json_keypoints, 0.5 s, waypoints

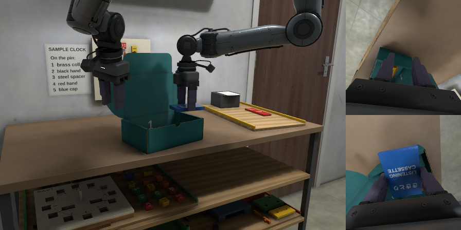R 299 -32 119, 0 -1 -100, -100 10 0, 69. L 226 259 166, 23 -10 -97, 88 45 16, 40. Base. Camera -531 490 314, 85 -48 -23, -49 -87 1
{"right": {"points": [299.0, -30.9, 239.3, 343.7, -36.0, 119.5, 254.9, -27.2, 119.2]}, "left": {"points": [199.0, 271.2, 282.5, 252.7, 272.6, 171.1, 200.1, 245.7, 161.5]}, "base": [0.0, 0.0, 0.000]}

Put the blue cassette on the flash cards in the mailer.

{"right": {"points": [295.2, 57.6, 238.1, 336.7, 65.3, 118.2, 254.2, 49.7, 118.1]}, "left": {"points": [199.7, 271.9, 282.0, 253.3, 273.2, 170.6, 200.7, 246.3, 161.1]}, "base": [-0.1, -0.2, 0.000]}
